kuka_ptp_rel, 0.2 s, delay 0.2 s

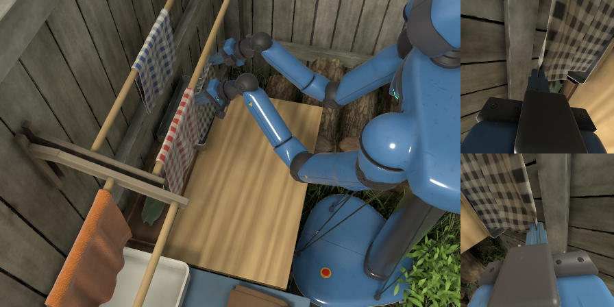R joints 0 25 99 7 -70 -97, 733 -194 239, 81 11 -57, 57 8 82, 2. L joints -29 30 91 -31 -75 -58, 706 -1 240, 81 12 -57, -57 -8 -82, 2. Torso joints 667. Base. Camera 155 811 1423, 25 -47 -85, -91 -41 -5

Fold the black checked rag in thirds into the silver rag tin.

R: PTP_REL {A1 -0.10, A2 1.74, A3 -2.67, A4 -0.07, A5 0.30, A6 0.05}
R: GRIP(1.8)
L: PTP_REL {A1 0.72, A2 1.18, A3 -2.26, A4 0.36, A5 1.24, A6 -0.01}
L: GRIP(1.8)
